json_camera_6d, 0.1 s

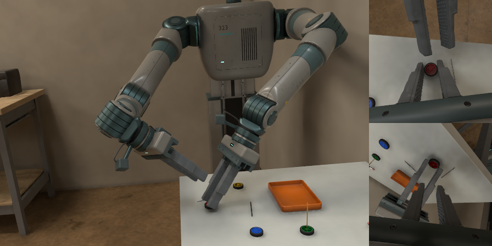R 35 134 888, 75 55 37, -50 11 86, 26. L 66 198 896, -48 87 7, -28 -23 93, 29. Camera 458, -8 -96 -27
{"right": {"position": [0.035, 0.134, 0.888], "rotation": [-0.430, 0.829, -0.358, -0.501, 0.111, 0.858], "gripper": 0.026}, "left": {"position": [0.066, 0.198, 0.896], "rotation": [-0.830, -0.430, -0.354, -0.279, -0.230, 0.932], "gripper": 0.029}}

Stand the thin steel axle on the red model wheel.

{"right": {"position": [0.037, 0.131, 0.894], "rotation": [-0.181, 0.695, -0.696, -0.642, 0.452, 0.619], "gripper": 0.026}, "left": {"position": [0.079, 0.201, 0.886], "rotation": [-0.829, -0.433, -0.354, -0.279, -0.229, 0.933], "gripper": 0.019}}
